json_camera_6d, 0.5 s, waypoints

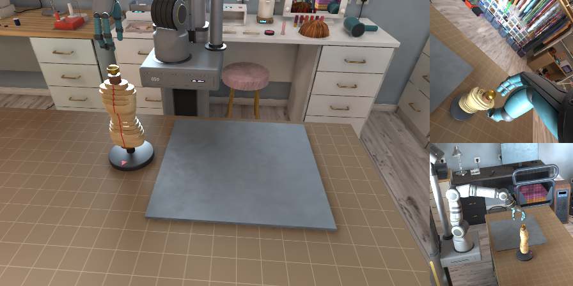R -233 -238 657, 1 72 69, -20 68 -70, 39, tips 13 14 105, 20 65 105, 6 65 105. Base. Camera 549, 1 -79 -62
{"arm": {"position": [-0.233, -0.238, 0.657], "rotation": [0.979, 0.136, -0.153, -0.204, 0.681, -0.703], "gripper": 0.039, "thumb": [0.013, 0.014, 0.105], "index": [0.020, 0.065, 0.105], "middle": [0.006, 0.065, 0.105]}, "base": [0.000, 0.000, 0.000]}

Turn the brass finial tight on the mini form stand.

{"arm": {"position": [-0.239, -0.206, 0.649], "rotation": [0.985, -0.095, 0.146, 0.171, 0.690, -0.704], "gripper": 0.041, "thumb": [0.013, 0.012, 0.105], "index": [0.020, 0.066, 0.105], "middle": [0.006, 0.066, 0.105]}, "base": [0.000, 0.000, 0.000]}
